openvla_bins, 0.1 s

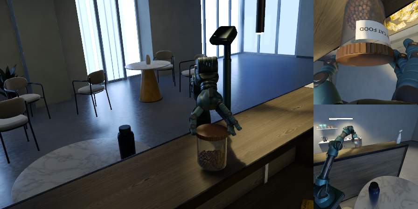R 193 90 921, 0 95 -33, 99 -4 -12, 102, tips 0 -62 144, 35 78 145, 12 58 147, -12 58 147, -35 86 142. Camera 1671, -8 -94 -32

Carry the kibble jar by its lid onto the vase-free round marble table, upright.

125 127 130 128 130 129 176 128 128 128 128 128 128 128 128 128 128 128 128 128 128 128
